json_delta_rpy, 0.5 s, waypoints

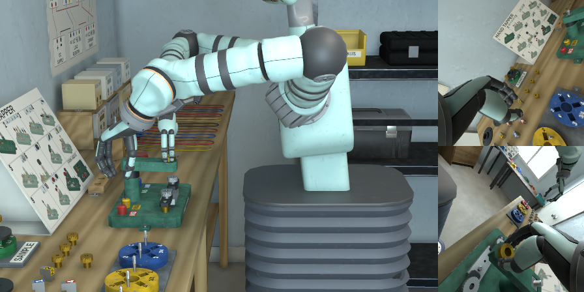R 360 53 139, 1 1 -100, -1 100 1, 29, tips 13 17 104, 20 57 106, 5 59 105. L 402 454 218, 0 0 -100, -94 34 0, 19, tips 13 -24 105, 20 -55 105, 5 -55 105. Base. Camera 127 1760 617, 6 -96 -26, -100 -6 -1

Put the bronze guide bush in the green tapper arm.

{"right": {"position": {"x": 0.0, "y": -0.8, "z": -2.1}, "rotation": {"roll": -0.3, "pitch": 0.0, "yaw": 0.0}, "grip": 0.59, "thumb": {"thumb_x": 0.2, "thumb_y": -5.8, "thumb_z": 0.0}, "index": {"index_x": -0.7, "index_y": 14.6, "index_z": -1.2}, "middle": {"middle_x": 0.0, "middle_y": 11.0, "middle_z": -0.2}}, "left": {"position": {"x": 0.1, "y": 0.2, "z": 0.0}, "rotation": {"roll": 0.1, "pitch": 0.0, "yaw": 0.0}, "grip": 0.24, "thumb": {"thumb_x": -0.1, "thumb_y": 0.8, "thumb_z": -0.2}, "index": {"index_x": 0.0, "index_y": -0.2, "index_z": 0.0}, "middle": {"middle_x": 0.0, "middle_y": 0.3, "middle_z": -0.4}}, "base": {"forward": 0.0, "left": 0.1, "turn_left": 0.0}}
